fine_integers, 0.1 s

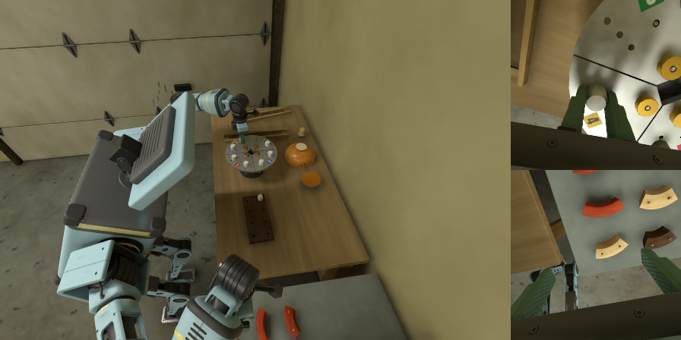R 420 -362 1025, 1 0 -100, 0 -100 0, 110. L 499 412 937, 1 0 -100, 13 -99 0, 23. Base. Camera 429 -549 1769, 10 66 -74, 99 -15 0
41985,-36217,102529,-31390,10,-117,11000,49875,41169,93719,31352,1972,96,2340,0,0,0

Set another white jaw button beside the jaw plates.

41993,-36206,102525,-31391,7,-118,11000,49874,41169,93819,31347,1976,93,3840,-3,17,0
